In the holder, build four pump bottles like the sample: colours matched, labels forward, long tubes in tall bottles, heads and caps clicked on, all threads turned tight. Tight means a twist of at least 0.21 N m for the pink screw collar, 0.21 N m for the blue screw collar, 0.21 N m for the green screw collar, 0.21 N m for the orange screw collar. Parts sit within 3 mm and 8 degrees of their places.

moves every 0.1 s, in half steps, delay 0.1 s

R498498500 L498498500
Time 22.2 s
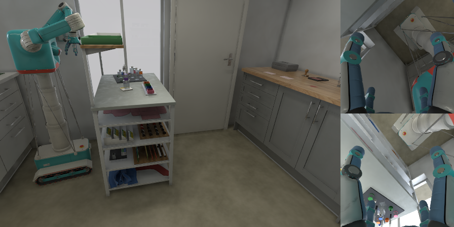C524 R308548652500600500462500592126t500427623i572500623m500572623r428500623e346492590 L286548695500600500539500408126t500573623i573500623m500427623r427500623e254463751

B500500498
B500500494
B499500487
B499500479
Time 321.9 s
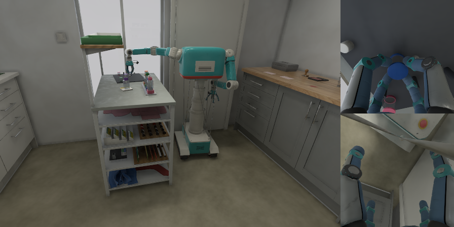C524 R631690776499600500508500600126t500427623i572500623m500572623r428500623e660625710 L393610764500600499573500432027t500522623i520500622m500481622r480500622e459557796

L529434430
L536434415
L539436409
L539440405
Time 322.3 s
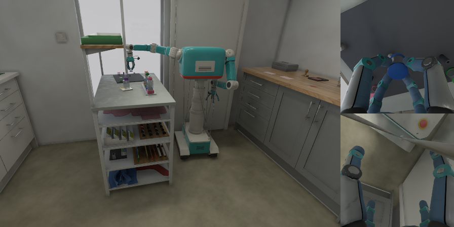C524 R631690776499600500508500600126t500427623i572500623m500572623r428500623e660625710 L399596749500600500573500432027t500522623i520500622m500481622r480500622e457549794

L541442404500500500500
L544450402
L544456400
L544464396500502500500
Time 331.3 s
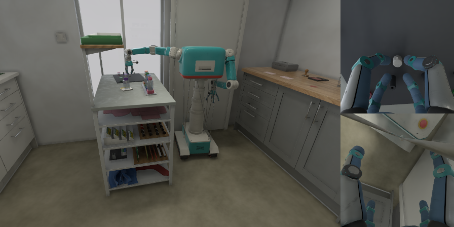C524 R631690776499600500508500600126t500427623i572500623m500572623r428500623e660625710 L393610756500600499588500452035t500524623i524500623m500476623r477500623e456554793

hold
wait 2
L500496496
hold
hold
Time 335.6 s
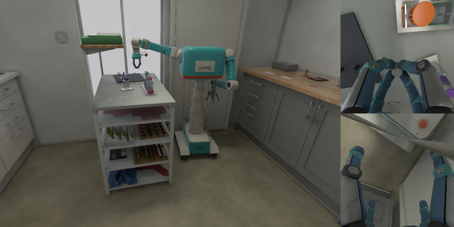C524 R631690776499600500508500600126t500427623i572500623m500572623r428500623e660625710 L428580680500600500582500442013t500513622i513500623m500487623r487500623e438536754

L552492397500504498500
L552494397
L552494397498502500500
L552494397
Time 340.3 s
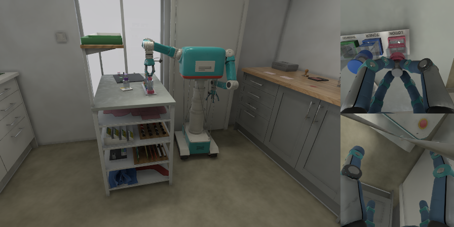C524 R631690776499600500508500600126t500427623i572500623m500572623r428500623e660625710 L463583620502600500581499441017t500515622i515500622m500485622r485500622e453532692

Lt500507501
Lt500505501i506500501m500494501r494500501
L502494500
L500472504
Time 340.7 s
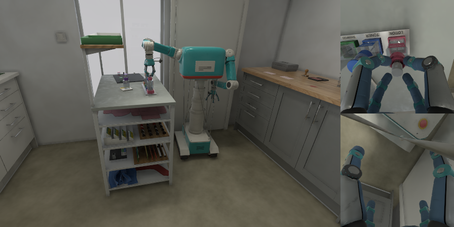C524 R631690776499600500508500600126t500427623i572500623m500572623r428500623e660625710 L463583620502600500581499441032t500523623i523500623m500478623r477500623e453532692

L499450512498498500500t500501500
L493438531496498500500
L485438555496498500500
L474452582
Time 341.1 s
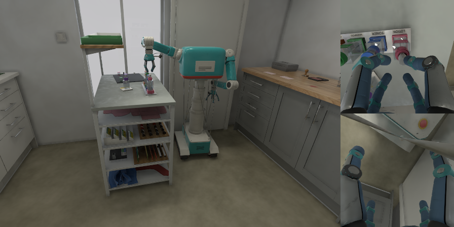C524 R631690776499600500508500600126t500427623i572500623m500572623r428500623e660625710 L462573625502600498582498442033t500524623i523500623m500477623r476500623e451529696

L466470601
L461486611502500500500
L459496615
L459504615504500500500
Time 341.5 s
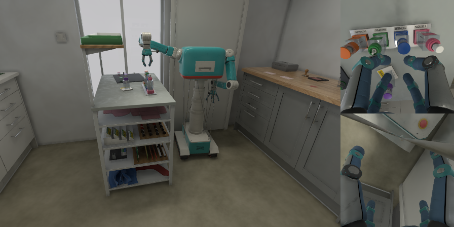C524 R631690776499600500508500600126t500427623i572500623m500572623r428500623e660625710 L454567647501600498582498443033t500524623i523500623m500477623r476500623e442529715

L457508612
L457512610504500500500e484530605
L455516610504500500500e490538602
L455522610504498500500e504522607
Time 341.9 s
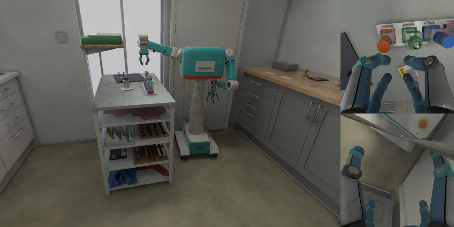C524 R631690776499600500508500600126t500427623i572500623m500572623r428500623e660625710 L445570671500600499582499443033t500524623i523500623m500477623r476500623e436534739

L455524608504496500500e519496612
L455524608504494500500e531486614
L455526608502494500500e540488608
L454532606500496500500
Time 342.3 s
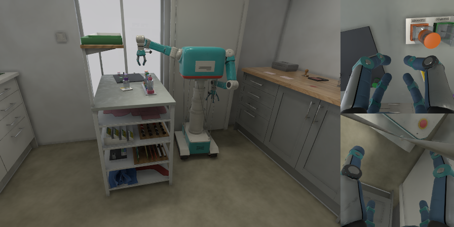C524 R631690776499600500508500600126t500427623i572500623m500572623r428500623e660625710 L435576695500600502584501445033t500524623i523500623m500477623r476500623e440535763

L456534606500496500500
L458536606500494500500
L460538607
L460538605500496500500
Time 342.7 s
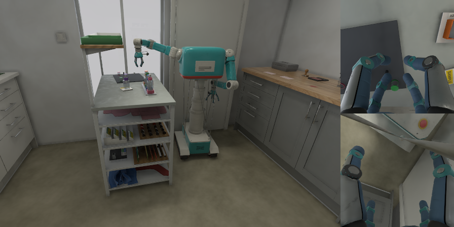C524 R631690776499600500508500600126t500427623i572500623m500572623r428500623e660625710 L425584719500600501586500448033t500524623i523500623m500477623r476500623e450539783

L460538605500496500500
L460538607
L460538607500498500500
L462538607
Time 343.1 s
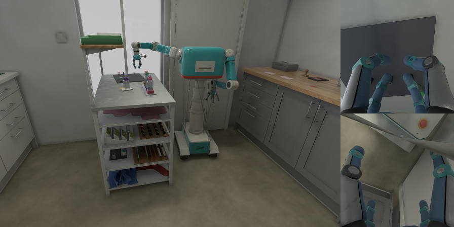C524 R631690776499600500508500600126t500427623i572500623m500572623r428500623e660625710 L417593742500600501587500450033t500524623i523500623m500477623r476500623e460545797

L462538607500498500500
L462538605500496502500
L462540605
L462540605500498500500
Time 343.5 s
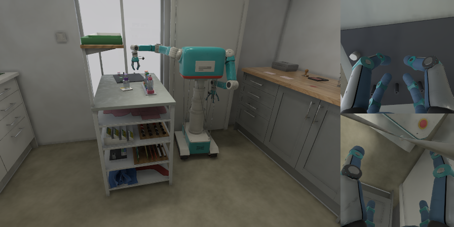C524 R631690776499600500508500600126t500427623i572500623m500572623r428500623e660625710 L408601765500600500588500452033t500524623i523500623m500477623r476500623e469551804

L464536601
L470528583
L478522560
L489510531
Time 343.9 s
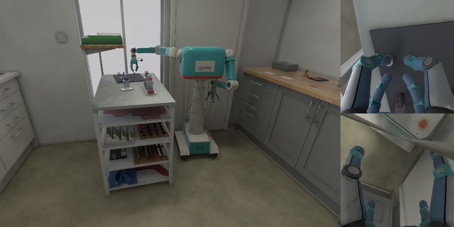C524 R631690776499600500508500600126t500427623i572500623m500572623r428500623e660625710 L401609785501600499588499452033t500524623i523500623m500477623r476500623e471555805

hold
hold
hold
L500498500
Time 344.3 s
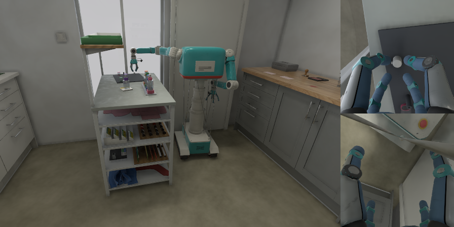C524 R631690776499600500508500600126t500427623i572500623m500572623r428500623e660625710 L400610788500600500588500452033t500524623i523500623m500477623r476500623e471556805

hold
L500504498
L498518498
L498528498
L498532500
L500524500
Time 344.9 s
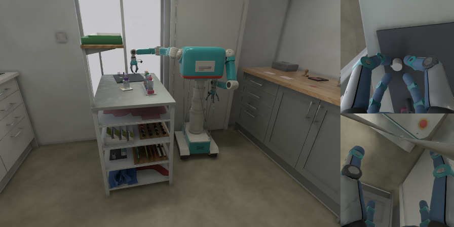C524 R631690776499600500508500600126t500427623i572500623m500572623r428500623e660625710 L400614788500600500588500452033t500524623i523500623m500477623r476500623e471558805

hold
Lt500495500i495500500m500505500r506500500
hold
Lt500495500i495500500m500505500r506500500
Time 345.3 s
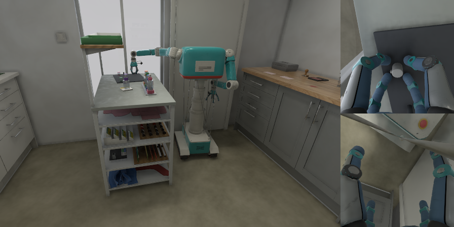C524 R631690776499600500508500600126t500427623i572500623m500572623r428500623e660625710 L400617788500600500588500452032t500523623i523500623m500478623r477500623e471560805

Lt500495500i494500500m500505500r506500500
Lt500495500i494500500m500505500r506500500
Lt500495500i494500500m500506500r506500500
Lt500495500i494500499m500506499r506500499
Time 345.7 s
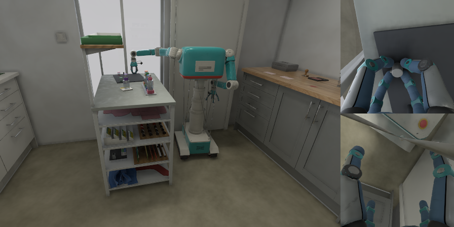C524 R631690776499600500508500600126t500427623i572500623m500572623r428500623e660625710 L400617788500600500588500452019t500516623i516500624m500484623r485500624e471560805

Lt500497500i499500499m500501499r501500499
Lt500497498i493500497m500506497r507500496
Lt500494496i488500494m500511494r512500494
Lt500492495i485500492m500515492r515500492
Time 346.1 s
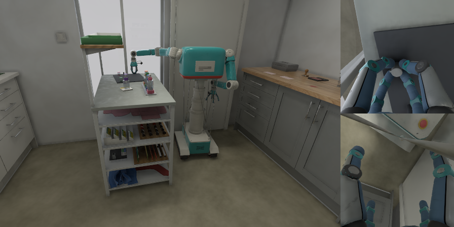C524 R631690776499600500508500600126t500427623i572500623m500572623r428500623e660625710 L400617788500600500588500452014t500513623i514500624m500486623r487500623e471560805

hold
L500486496
L503466488500502500500m500513493
L511446471500510500500
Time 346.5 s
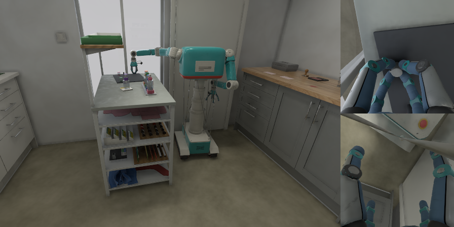C524 R631690776499600500508500600126t500427623i572500623m500572623r428500623e660625710 L400616788500600500588500452013t500513622i513500623m500486623r487500623e471560805

L523432448500520500500
L529428428500526500500
L534430417500530500500
L537438409500534500500
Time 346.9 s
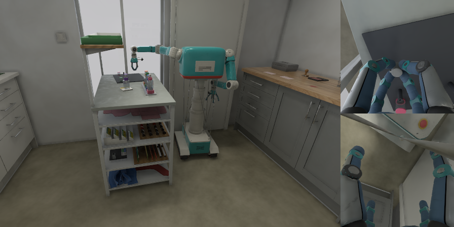C524 R631690776499600500508500600126t500427623i572500623m500572623r428500623e660625710 L404603777500600500581500441013t500513622i513500623m500486623r487500623e471552805

L539446405500536500500
L540454401500536500500
L542464398500538500500
L542472396500540500500
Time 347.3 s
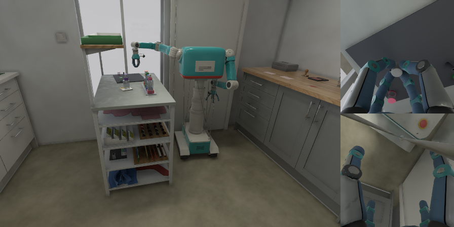C524 R631690776499600500508500600126t500427623i572500623m500572623r428500623e660625710 L412592757499600500564501423013t500513622i513500623m500486623r487500623e468545803

L542478396498540500500
L542482394498538500500
L544482394498538500500
L544484394500540500500
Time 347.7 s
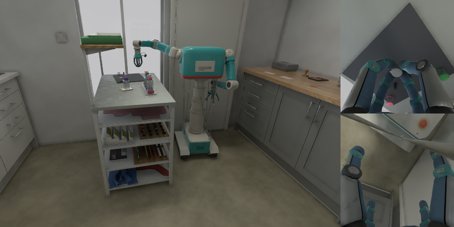C524 R631690776499600500508500600126t500427623i572500623m500572623r428500623e660625710 L422587734499600500539501408013t500513622i513500623m500486623r487500623e460539796

L544484394500540500500
L542484394498540500500
L544486396498540500500e453484421
L544486396498540500500e456484413
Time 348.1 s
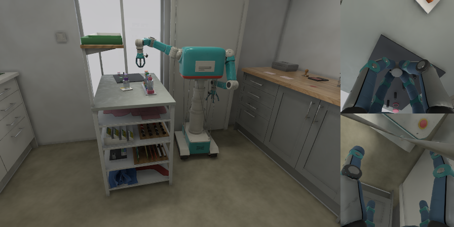C524 R631690776499600500508500600126t500427623i572500623m500572623r428500623e660625710 L431584711499600500511501401013t500513622i513500623m500486623r487500623e450533781

L544486394498540500500
L544486394500540500500
L544486394500540500500
L542486396498540500500
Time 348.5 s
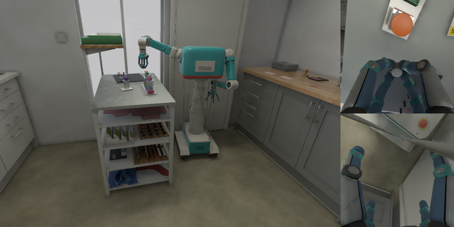C524 R631690776499600500508500600126t500427623i572500623m500572623r428500623e660625710 L441581688500600500482500402013t500513622i513500623m500486623r487500623e441529761

L542488398498540500500
L537490411498534500500
L529492432500526500500
L518494460500516500500
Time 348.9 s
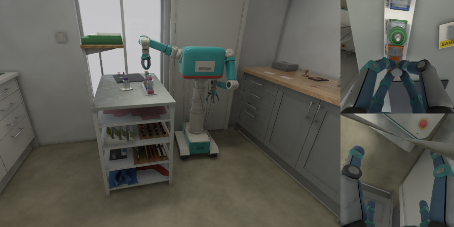C524 R631690776499600500508500600126t500427623i572500623m500572623r428500623e660625710 L451579665500600500453500412013t500513622i513500623m500486623r487500623e438528735

L508496483
hold
hold
L501500492496500500500
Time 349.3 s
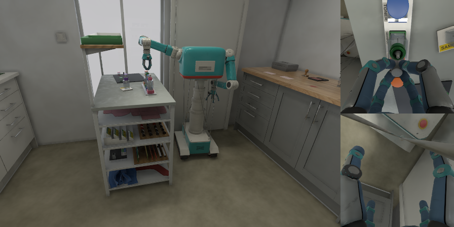C524 R631690776499600500508500600126t500427623i572500623m500572623r428500623e660625710 L453579661500600500449500414013t500513622i513500623m500486623r487500623e438528732

L502502482496502498500
L502506484496502498500
L501508490
L500508496
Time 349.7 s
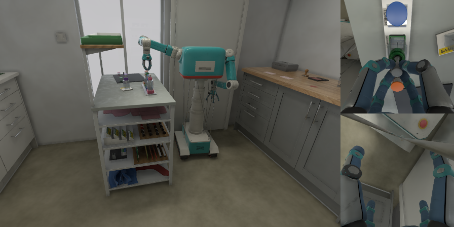C524 R631690776499600500508500600126t500427623i572500623m500572623r428500623e660625710 L453579659501600498448499414013t500513622i513500623m500486623r487500623e438528731

L500508498
hold
hold
hold
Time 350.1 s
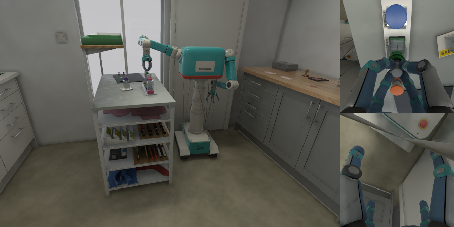C524 R631690776499600500508500600126t500427623i572500623m500572623r428500623e660625710 L453581658501600497448498414013t500513622i513500623m500486623r487500623e438528731

L500502500t500485491i475500484m500523486r524500485
L500504500t500476482i464500470m500535472r535500471
L500510502t500472478i460500462m500539464r539500463
L500518502
L500524502t500474480
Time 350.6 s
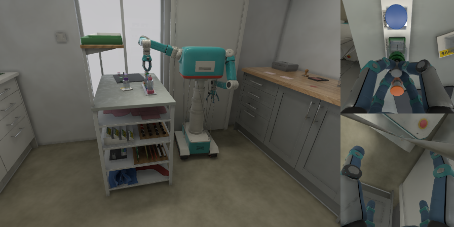C524 R631690776499600500508500600126t500427623i572500623m500572623r428500623e660625710 L453581658501600497448498414011t500511621i513500623m500487622r488500622e438528731

L500526502m500539464r538500465
L500522500r538500464
L500518502
L500516502
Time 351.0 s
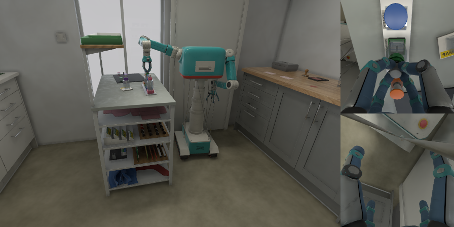C524 R631691776499600500508500600126t500427623i572500623m500572623r428500623e660625710 L453583658501600496448497415010t500510621i513500623m500486622r489500622e438528731

L500514502t500480486i467500474m500533475r531500475
L500504502t500493496i487500494m500513494r512500494
L500496502t500501500i501500500m500499500r499500500
L500496502t500502500i501500500m500498500r498500500
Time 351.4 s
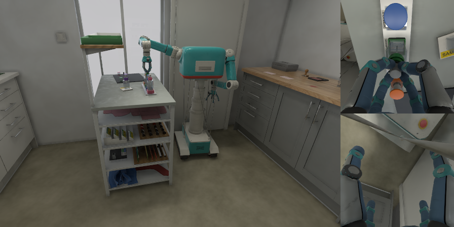C524 R631691776499600500508500600126t500427623i572500623m500572623r428500623e660625710 L453583658501600497448498415011t500511621i514500623m500486623r489500622e438528731

Lt500502500i502500500m500497500r498500500
Lt500503500i503500500m500497500r497500500
Lt500510501i509500499m500492500r490500500
Lt500510501m500493500
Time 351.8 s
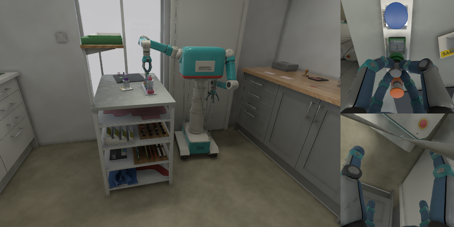C524 R631690776499600500508500600126t500427623i572500623m500572623r428500623e660625710 L453583658501600497448498414018t500514621i517500623m500483623r486500622e438528731

Lt500506501i506500500m500495500r493500501
L500494500t500502501i502500500
L500478500
L496458504t500505500i505500500m500495500r494500500
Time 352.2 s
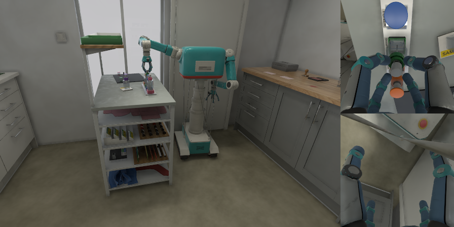C524 R631690776499600500508500600126t500427623i572500623m500572623r428500623e660625710 L453583658501600497448498414033t500523623i524500623m500477623r477500623e438528731

L481452514t500507500i507500500m500493500r492500500
L463456527502498500500
L444470539t500504500r496500500
L429488549502498502500
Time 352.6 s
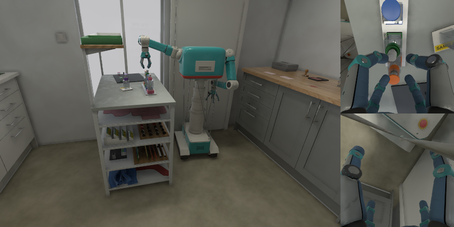C524 R631690776499600500508500600126t500427623i572500623m500572623r428500623e660625710 L449574661501600498449499414045t500529623i529500623m500471623r471500623e438528734

L418510556504498502500
L414526560
L414538560e503504551
L416542560502500502500e504506543
